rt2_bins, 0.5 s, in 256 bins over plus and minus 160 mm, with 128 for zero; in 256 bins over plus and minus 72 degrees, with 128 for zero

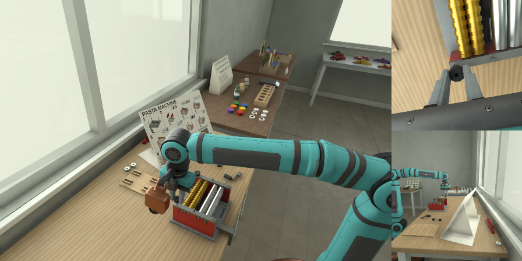R 614 101 129, 0 -1 -100, -100 0 0, 23. Base. Camera 358 576 740, 34 -78 -53, -90 -43 6

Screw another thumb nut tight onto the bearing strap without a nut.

0 129 128 123 128 128 128 255 128 128 128
